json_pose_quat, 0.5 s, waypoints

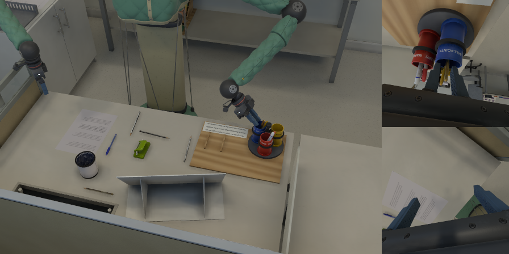R 563 -424 221, 0 0 -100, -78 -63 0, 110. L 581 635 141, 18 67 -72, -96 27 0, 22. Base. Camera 1947 601 1519, -67 -14 -72, -17 98 -3
{"right": {"position": [0.563, -0.424, 0.221], "rotation": [0.001, -0.902, 0.433, 0.000], "gripper": 0.110}, "left": {"position": [0.581, 0.635, 0.141], "rotation": [0.299, -0.562, 0.737, 0.227], "gripper": 0.022}, "base": [0.000, 0.000, 0.000]}

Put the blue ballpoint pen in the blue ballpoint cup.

{"right": {"position": [0.563, -0.423, 0.221]}, "left": {"position": [0.583, 0.582, 0.164], "rotation": [0.275, -0.543, 0.761, 0.226], "gripper": 0.030}}
